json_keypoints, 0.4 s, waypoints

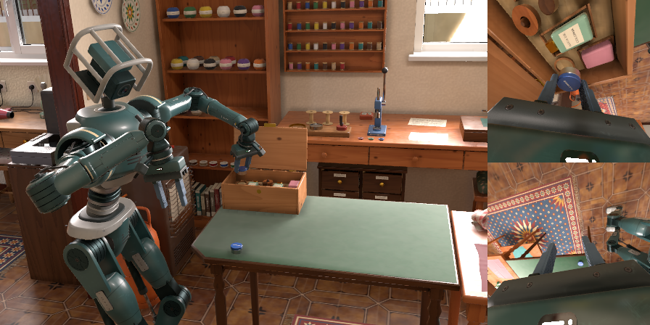R 377 -323 1132, 18 1 -98, -98 0 -18, 49. L 329 478 923, -26 23 -94, -65 -76 -1, 41. Base. Camera 959 -1574 1740, -27 90 -35, 96 27 -5
{"right": {"points": [355.1, -324.1, 1249.8, 410.8, -322.7, 1138.0, 342.4, -322.9, 1125.6]}, "left": {"points": [359.7, 450.4, 1036.1, 309.3, 454.5, 923.1, 348.8, 500.9, 923.7]}, "base": [0.0, 0.0, 0.000]}

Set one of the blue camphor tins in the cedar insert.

{"right": {"points": [355.2, -324.1, 1249.1, 410.9, -322.7, 1137.3, 342.5, -323.0, 1124.8]}, "left": {"points": [350.8, 475.3, 1008.2, 302.1, 480.7, 895.2, 338.0, 523.7, 895.6]}, "base": [0.0, -0.3, 0.000]}
